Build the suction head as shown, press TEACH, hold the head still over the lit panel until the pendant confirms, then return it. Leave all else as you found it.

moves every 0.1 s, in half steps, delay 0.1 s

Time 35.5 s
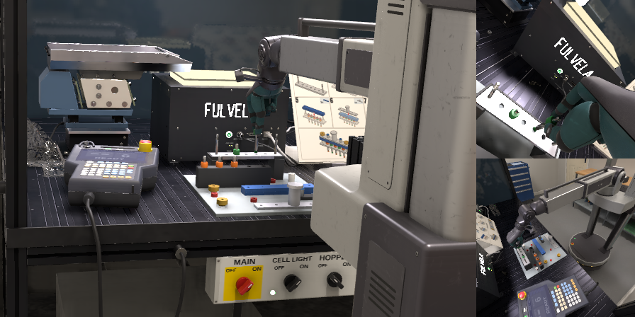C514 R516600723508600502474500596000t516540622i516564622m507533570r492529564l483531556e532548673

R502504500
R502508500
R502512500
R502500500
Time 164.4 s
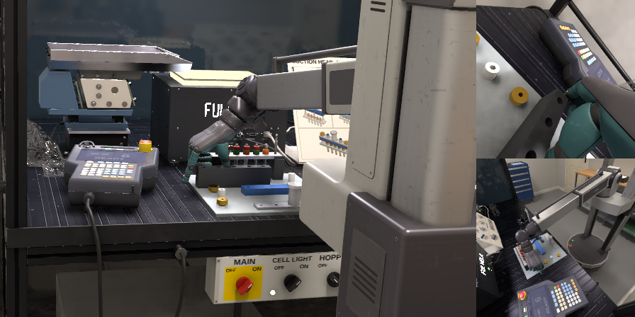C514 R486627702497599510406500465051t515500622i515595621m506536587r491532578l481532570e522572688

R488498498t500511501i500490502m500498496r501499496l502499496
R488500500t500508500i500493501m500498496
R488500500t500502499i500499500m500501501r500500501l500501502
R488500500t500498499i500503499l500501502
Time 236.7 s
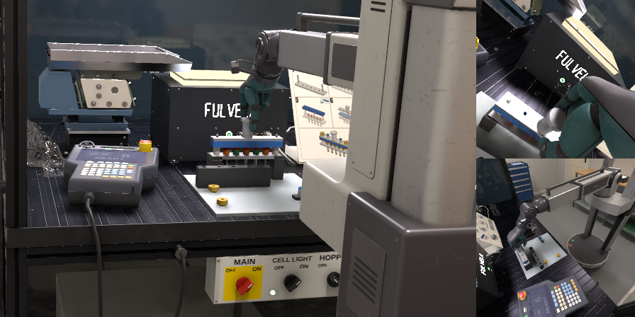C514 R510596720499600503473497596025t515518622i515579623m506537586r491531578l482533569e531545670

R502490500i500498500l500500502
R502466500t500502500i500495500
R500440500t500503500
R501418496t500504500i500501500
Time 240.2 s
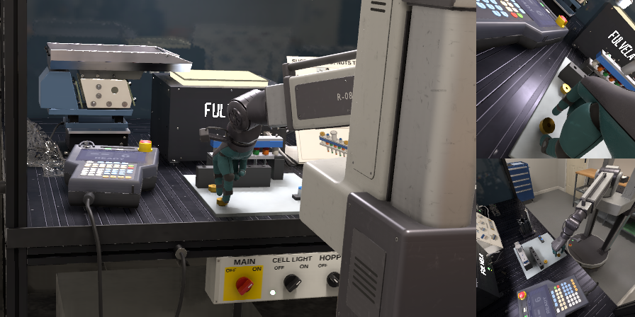C514 R498625662500600500473500596017t515522622i516573623m506536587r491532578l482532570e523567617

R502510502
hold
hold
Rt500504500i500496500
Rt500505500i500495500
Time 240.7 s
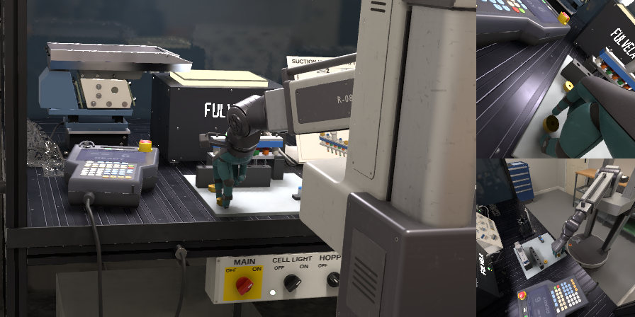C514 R498626662500600500473500596017t515522622i516573623m506536587r491532578l482532570e522569617

Rt500505500i500494499
Rt500504500i500493499
Rt500504500i500496499
Rt500504500i500503500
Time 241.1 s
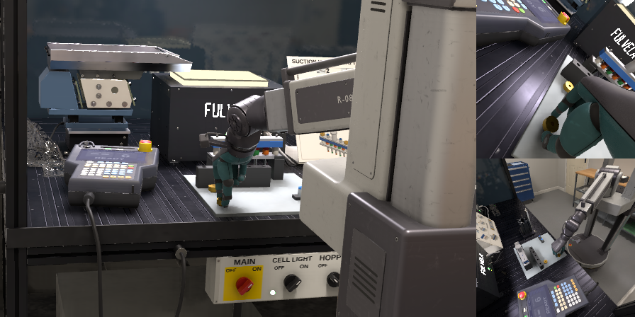C514 R498626662500600500473500596008t515528622i515566622m506536587r491532578l482532570e522569617

Rt500504499i501500500m500500499r500499499l501500500
Rt501508497i501494499m500498496r500499496l501500497
Rt501511496i501488498l502499496
Rm500498496r500499496
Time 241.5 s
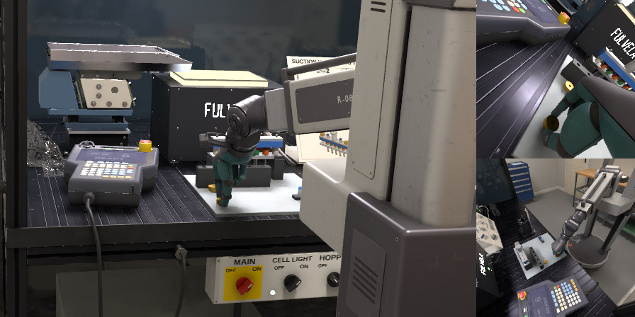C514 R498626662500600500473500596005t516531621i516567622m506535585r492531577l482532569e522569617

Ri501489498m500498496r500499496l502499496
Rt501510497i502489498m500498496r500499496l501499496
Ri502488498m500499496r500499496l501499496
Rt501511497m500499496r500499496l501499496
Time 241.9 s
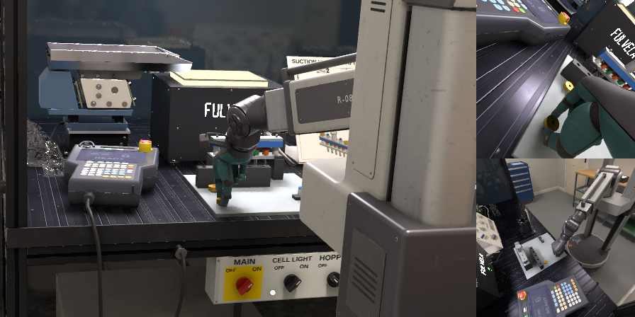C514 R498626662500600500473500596003t516531621i516566623m507533580r492530573l483530563e522569617

Ri501488497m500499496r500499496l501500497
R501488504t500514496i501487497m500499496r500499496
R500464510m500499496r500499496l500501498
R498448530
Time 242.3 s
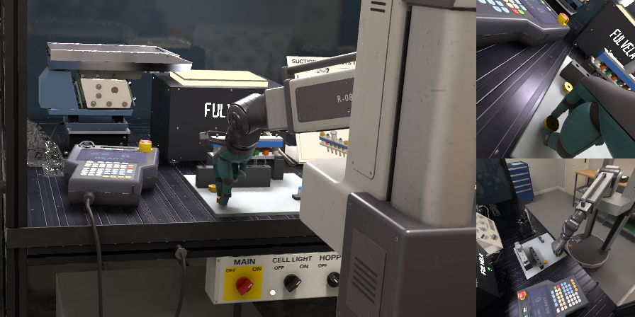C514 R498625662500600500473500596002t516531622i515565623m507532575r492529569l484530560e522568617

R496444562m500500497r500500496l500501498
R495448589
R493452598t500512496i502486497m500500497r500500497
R493454598
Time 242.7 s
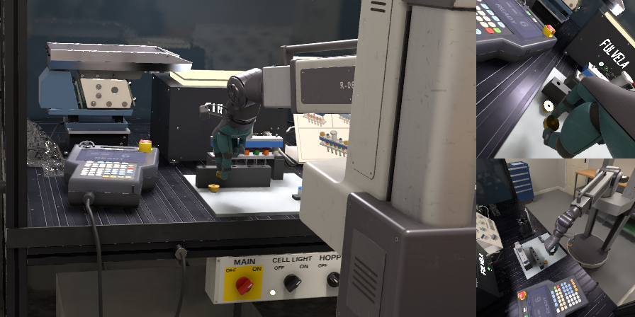C514 R496613676500600499473501596002t515532622i515566623m507532572r492528565l483531557e521559628

R493454598502498502500
R493454598
R493456598
R493456597
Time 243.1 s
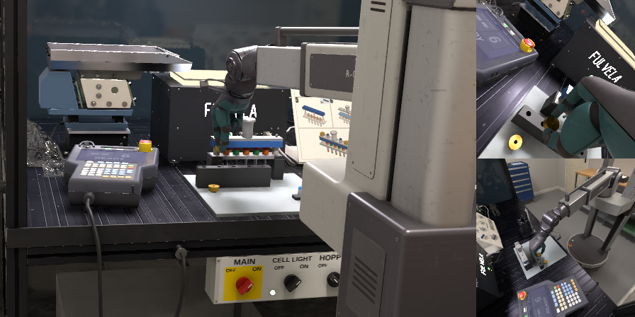C514 R494604697500600499472500596002t515532622i515566623m507532571r492528565l483531557e518552647

R492456592
R495470577
R498490551
R499504526
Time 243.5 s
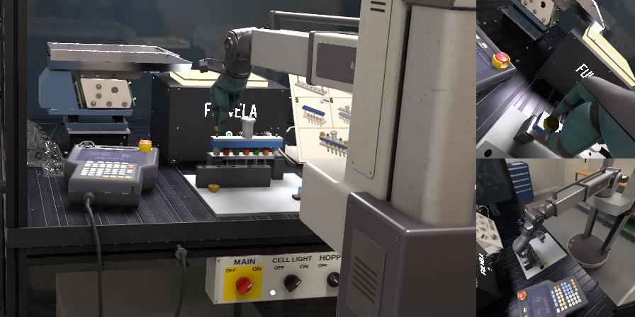C514 R493596714500600499472500596002t515532622i515566623m507532571r492528565l483531557e516545666

hold
hold
hold
R502500500
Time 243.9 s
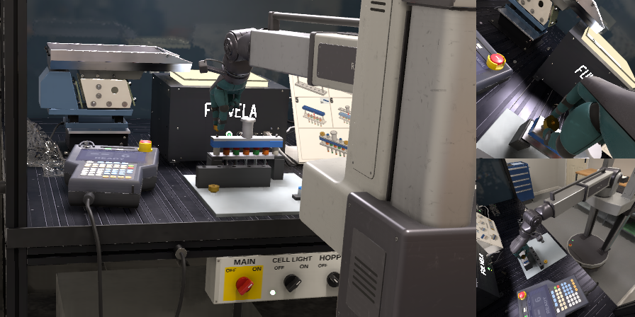C514 R493597716499600500472500596002t515532622i515566623m507532571r492528565l483531557e515545668

hold
R500502502
R498502502
R498504500
R500504500
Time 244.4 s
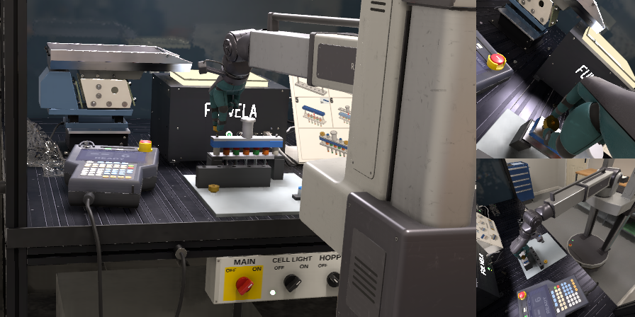C514 R492598716499600500472500596002t515532622i515566623m507532571r492528565l483531557e515546668

R500506500
R502506502
R502508502
R502508502
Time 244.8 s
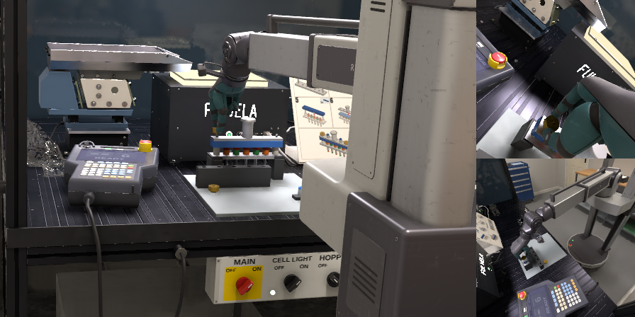C514 R492599716499600500472500596002t515532622i515566623m507532571r492528565l483531557e515547668

hold
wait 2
Rt501507498i501493499m500500502r500500502l500500502
Rt500496500i500504500m500501504r500500503l500500503
Rt498495500i501504500m500501505r500501504l500500504
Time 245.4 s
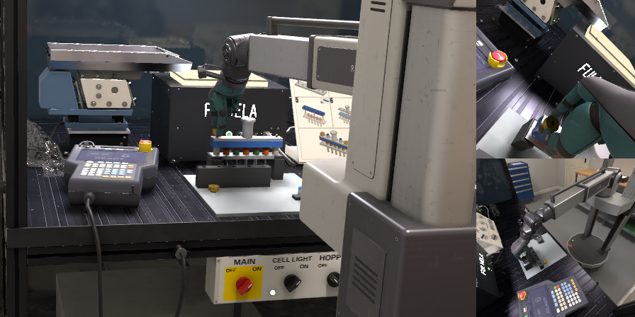C514 R492600716499600500472500596003t515531622i515566623m507532571r492528566l483531557e515548668

Rt493497500i506503500m500501504r500501504
Rt488502500i512499500m500501503r500501503l500500503
Rt486506500i514495500m500501503r500500503
Rt490508500i509493500l500501502
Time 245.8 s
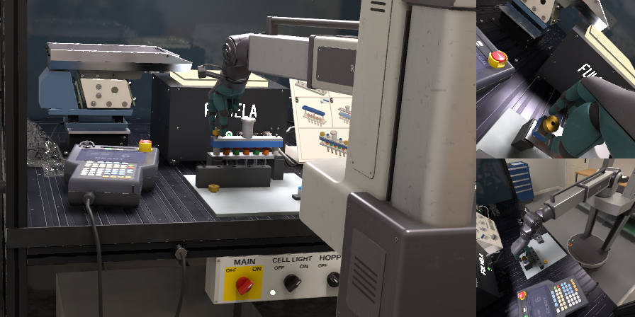C514 R492600716499600500472500596007t506528622i524568623m507533576r492529571l483531561e515548669

Rt499510500i501490499m500500502r500500502
Rt508513498i495487497l500501502
Rt512515497i493485496m500500501r500501502
Rt512511498i494490497m500500501
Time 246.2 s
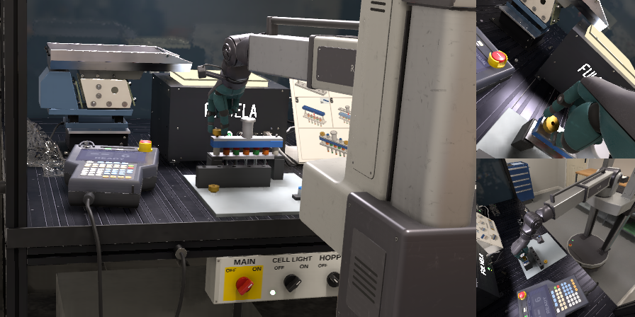C514 R492600716499600500472500596000t502536622i528558622m507534579r492529573l483532563e515548669

Rt512510498
Rt513510497i495491497m499500502
Rt513512496i495491497
Rt513513495i495491497
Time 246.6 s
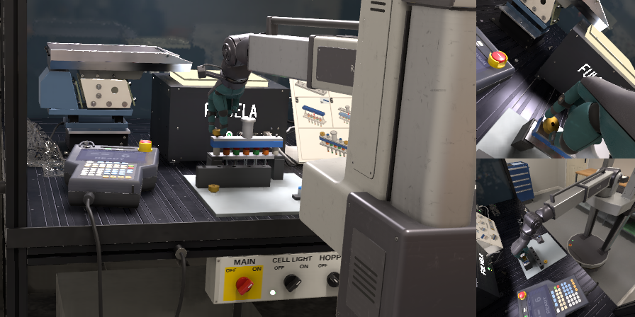C514 R492600716499600500472500596000t504534623i525559622m506534579r492530574l483532564e515548669

Rt513514494i495490496l500500501
Ri495488496
Rt511515494i496487496
Ri497486496
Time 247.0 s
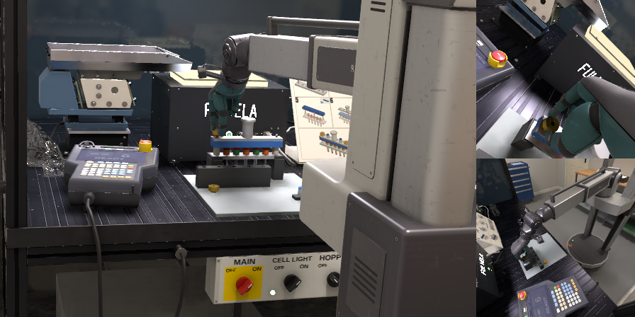C514 R492600716499600500472500596002t511531622i519563623m506534580r492530574l483532565e515548669

Rt502499499i497502500r499500501
Rt501496499i499505500
Rt499496499i500505500
Rt495498500i504503500
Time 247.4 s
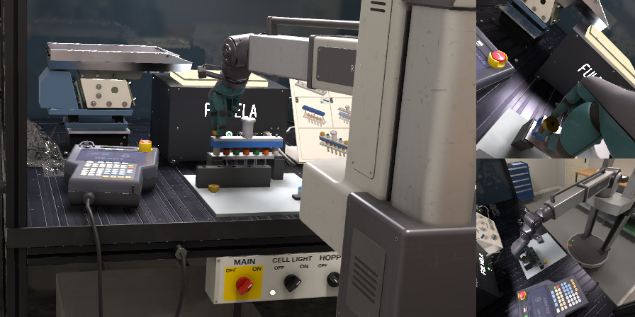C514 R492600716499600500472500596007t515529622i516567623m506535581r491530575l483532565e515548668

R502500500t490501500i510500500
Rt486505500i513496500
Rt488507500i512493500
Rt496509500i505492500
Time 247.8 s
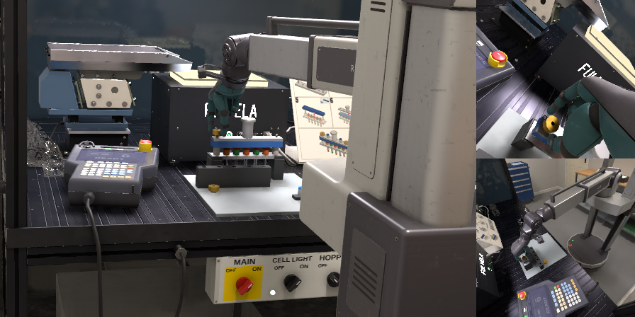C514 R492600716499600500472500596005t503530622i527566623m506535581r491530575l483532565e515548668

Rt505512499i497489498
Rt511515497i493485496
Rt513511498i494489497
hold
Ri494491497
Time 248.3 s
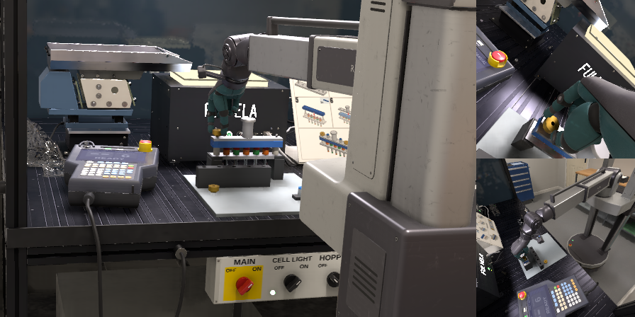C514 R492600716499600500472500596000t503536622i528558622m506535581r491530575l483532565e515548668

Rt512510496i494490497
Rt513511496i494490497
Rt513512495i494489496
Rt512513495i494488496m500500501
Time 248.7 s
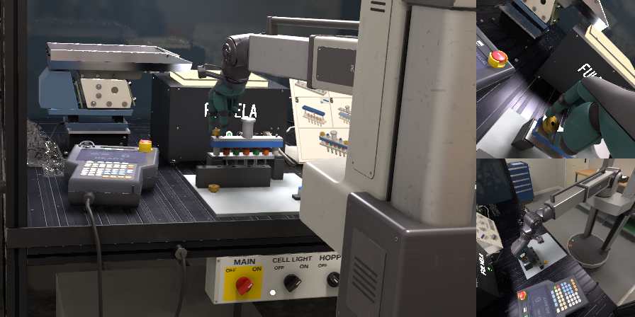C514 R492600716499600500472500596000t506534622i524561623m506535580r491530575l483532565e515548668

Rt512514494
Ri497486496
Rt504500499i497501500
Rt502498499i498504500
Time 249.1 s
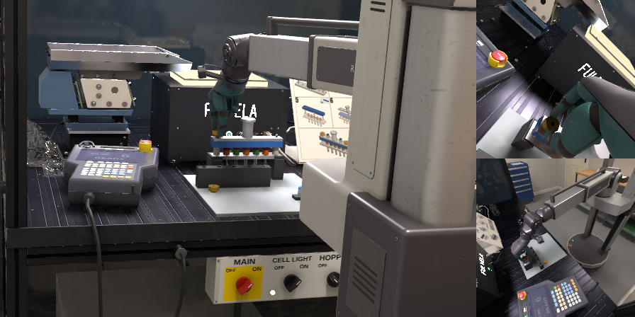C514 R492600716499600500472500596003t513531622i517564623m506535581r491530575l483532565e515548668

Rt501496499i500505500
Rt498497500i502503500
Rt492499500i508501500
Rt487504500i512497499
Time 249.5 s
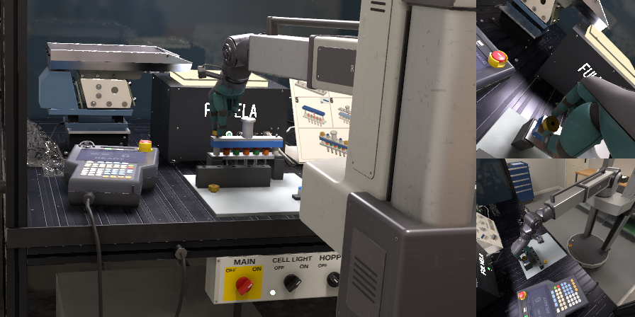C514 R492600716499600500472500596009t514528622i516569623m506535581r491530575l483532565e515548668

Rt486507500i513494500
Rt492508500i508493500
Rt501510500i500490499
Rt509513498i494486497
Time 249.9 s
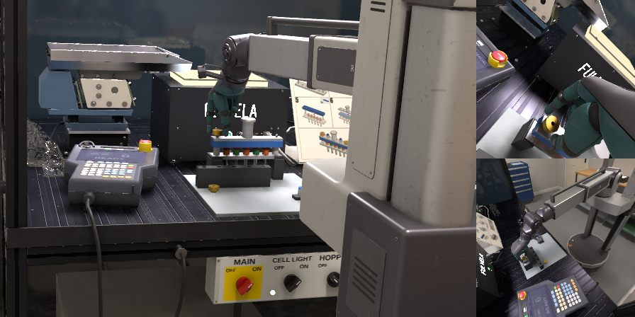C514 R492600716499600500472500596001t499533622i530564623m506535581r491530575l483532565e515548668

Rt512515497i493485496
Rt512510498i494491497
hold
Rt513511497
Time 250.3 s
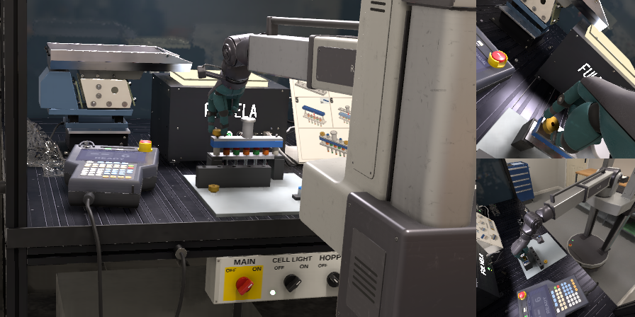C514 R492600716499600500472500596000t502535622i527558622m506535582r491530575l483532565e515548668

Rt513512496i495491497
Rt514513495
Rt514513494i495489496
Rt513514494i495488496
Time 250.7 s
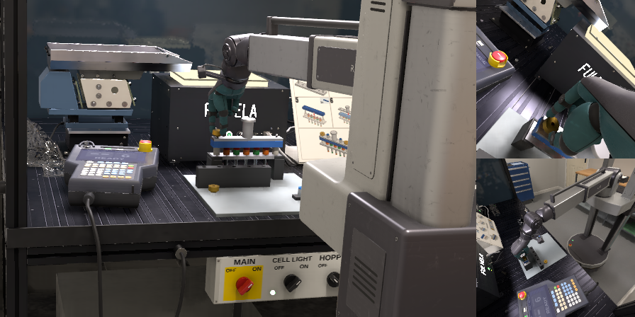C514 R492600716499600500472500596000t506533623i523561623m506535581r491530575l483532565e515548668

hold
Rt510516494
Rt503499499i498503500
Rt502496499i499506500
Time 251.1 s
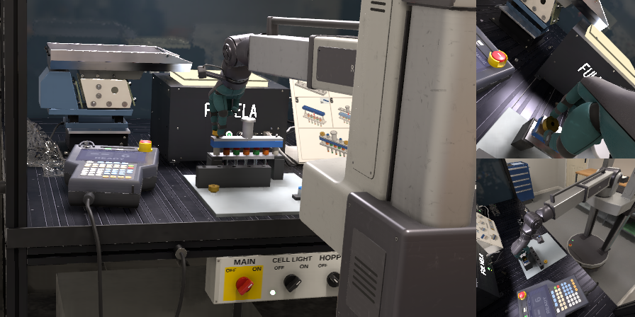C514 R492600716499600500472500596004t513531622i517564622m506535581r491530575l483532565e515548668

Rt500496499
Rt495499500i505503500
Rt489502500i511498500
Rt485506500i513494500
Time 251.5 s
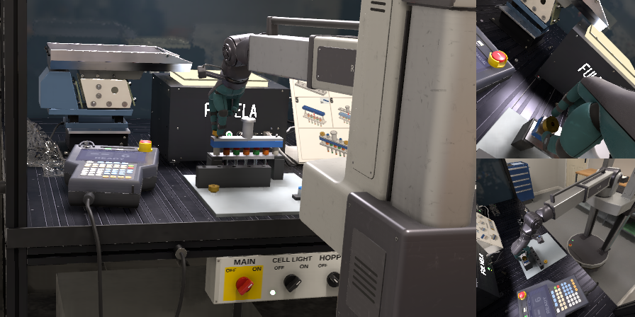C514 R492600716499600500472500596010t514527621i517569622m506535581r491530575l483532565e515548668

Rt489508500i510493500
Rt497509500i503492499
Rt506512499i496488498
Rt511515497i492485496
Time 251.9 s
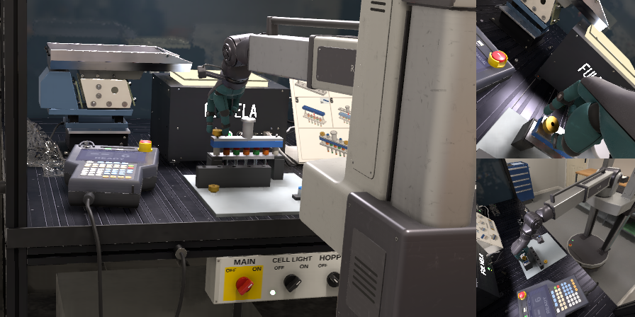C514 R492600716499600500472500596000t500534622i530562623m506535581r491530575l483532565e515548668

Rt513511498i494490497
hold
Rt513511497i496491497
Rt513511496i495491497
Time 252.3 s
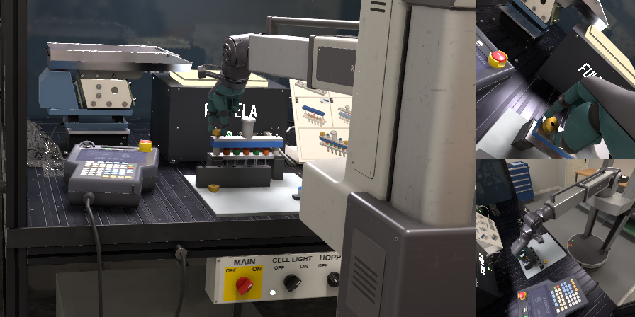C514 R492600716499600500472500596000t503535622i526559622m506535582r491530575l483532565e515548668

Ri494490497
Rt513512495i494489496
Rt513514494i495488496
Rt512515494i496487496
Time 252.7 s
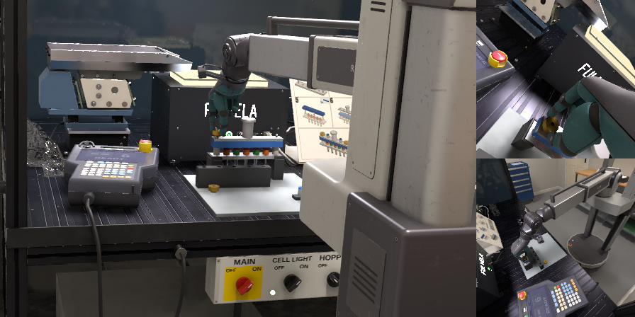C514 R492600716499600500472500596001t507532622i522562623m506535581r491530575l483532565e515548668

Rt511516494
Rt504500499i497502500
Rt502497499i499505500
Rt501496499i500505500
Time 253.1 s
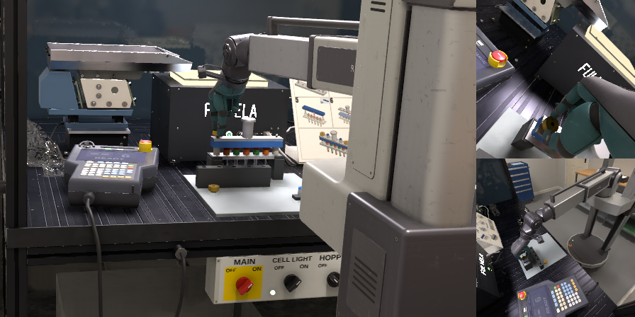C514 R492600716499600500472500596004t514530622i516564622m506535581r491530575l483532565e515548668

Rt497498500i503504500
Rt491501500i508500500
Rt486505500i512496500
Rt487507500i512493500
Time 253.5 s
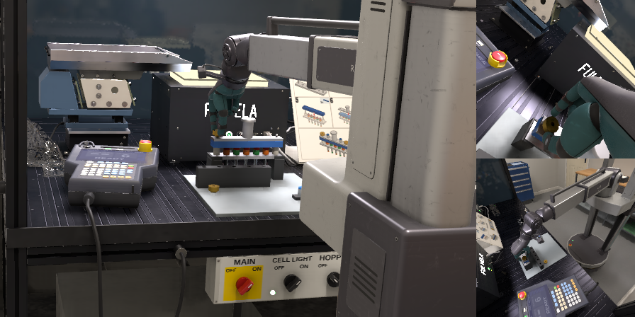C514 R492600716499600500472500596010t511527622i519569623m506535581r491530575l483532565e515548668

Rt494508500i507492500
Rt503511499i499490498
Rt510514498i493486497
Rt511515497i492486496
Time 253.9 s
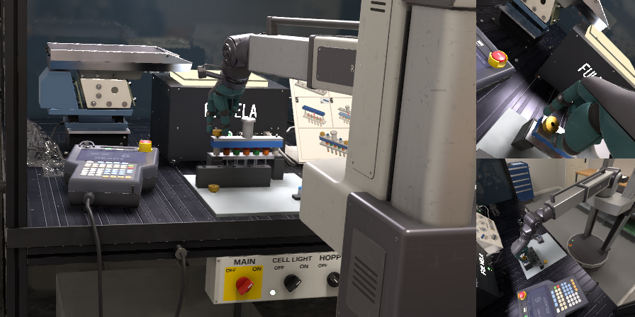C514 R492600716499600500472500596000t500535622i530560622m506535582r491530575l483532565e515548668

Rt512510498i495491497
Rt513510497i496491497
Ri495491497
Rt513512496
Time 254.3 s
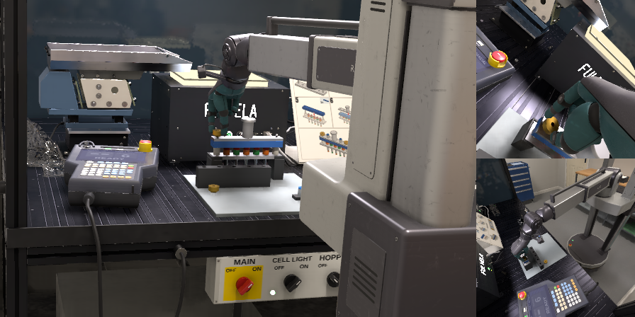C514 R492600716500600500472500596000t503535622i526559622m506535581r491530575l483532565e515548668

Rt513512495i494490496
Rt513514494i495489496
Rt513515494i495488496
hold
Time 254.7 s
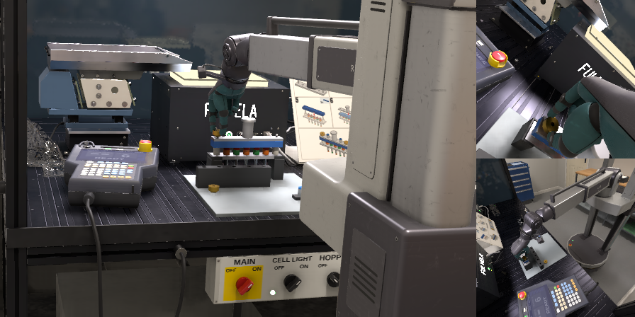C514 R492600716499600500472500596002t508532622i521562622m506535581r491530575l483532565e515548668

Rt510517494
Rt503499499i499503500
Rt501496499i499506500
Rt499497499i501505500
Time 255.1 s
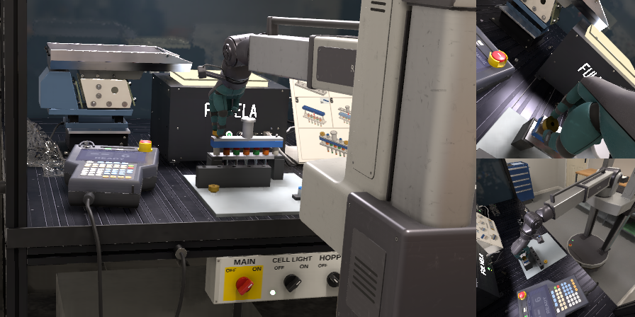C514 R492600716499600500472500596004t514530622i516564622m506535581r491530575l483532565e515548668

Rt494499500i506503500
Rt488503500i511498500
Rt486507500i513494500
Rt490508500i509492500
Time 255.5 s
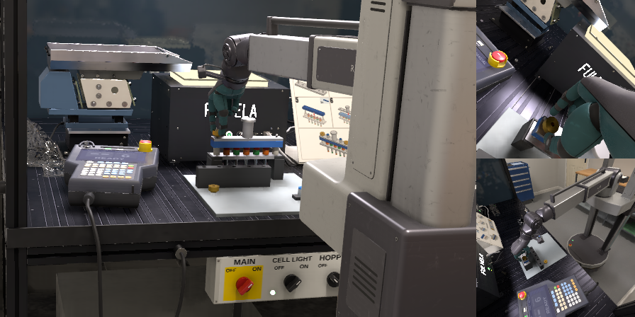C514 R492600716499600500472500596009t509528622i522569622m506535581r491530575l483532565e515548668

Rt499510499i502491499
Rt508513498i495487497
Rt512515497i493486496
Rt513510498i495491497
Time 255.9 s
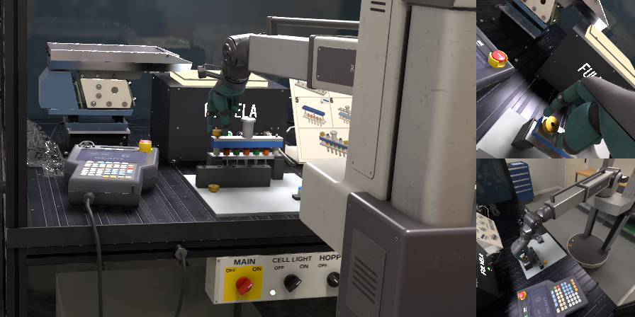C514 R492600716499600500472500596000t501535622i529558622m506535582r491530575l483532565e515548668

Ri495491497
Rt512511497i494491497
Rt513511496
Rt513512496i494490497
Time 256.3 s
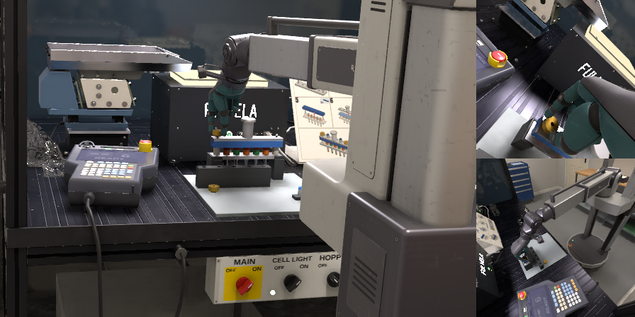C514 R492600716499600500472500596000t503535622i526559622m506535581r491530575l483532565e515548668

Rt514513495i495489496
Ri495488496
Rt512515494i496487496
Rt511516494
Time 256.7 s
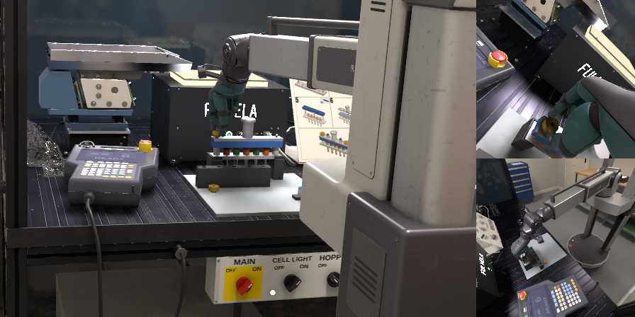C514 R492600716499600500472500596002t509531622i520563623m506535581r491530575l483532565e515548668

Rt504500499i497502500
Rt502497499i499505500
Rt500497499i500506500
Rt496498500i504504500
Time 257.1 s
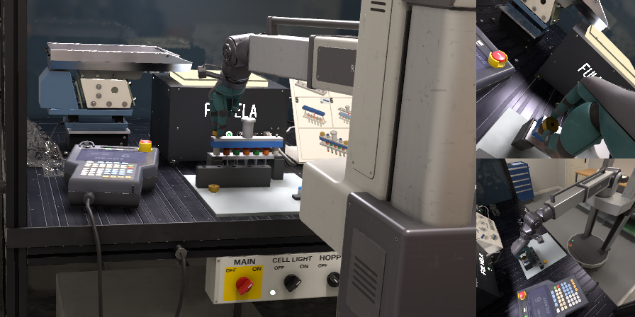C514 R492600716499600500472500596006t514529622i515566623m506535581r491530575l483532565e515548668

Rt490501500i510500500
Rt486505500i513495500
Rt488508500i512493500
Rt496509500i505492500
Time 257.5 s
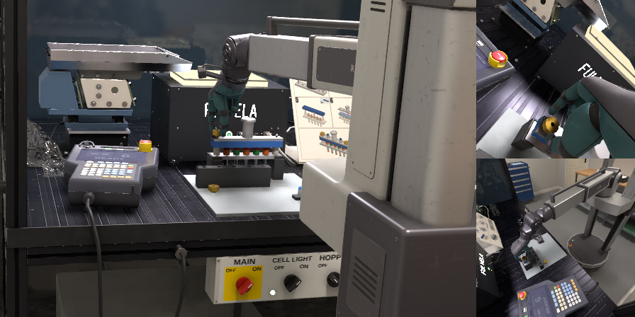C514 R492600716499600500472500596007t505529622i525568623m506535581r491530575l483532565e515548668

Rt505512499i497489498
Rt511514497i493485496
Rt513511498i494489497
hold
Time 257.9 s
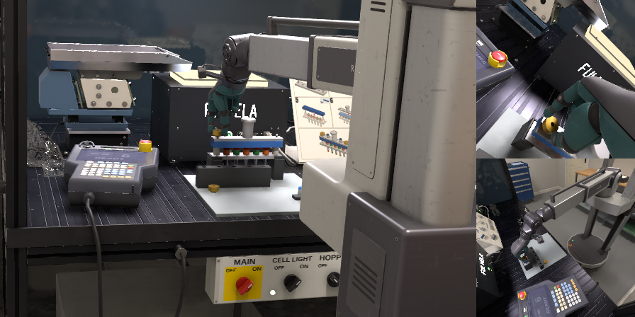C514 R492600716499600500472500596000t502535622i528558622m506535582r491530575l483532565e515548668

Rt512511497i494491497
Rt512511496
Rt513512496i494490497
Rt514513495i495489496
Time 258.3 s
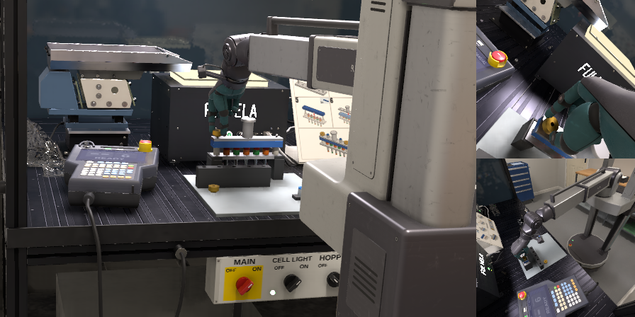C514 R492600716499600500472500596000t504534622i525560622m506535581r491530575l483532565e515548668

Ri495488496
Rt513515494i496487496
Ri497487496
Rt505501499i497502500
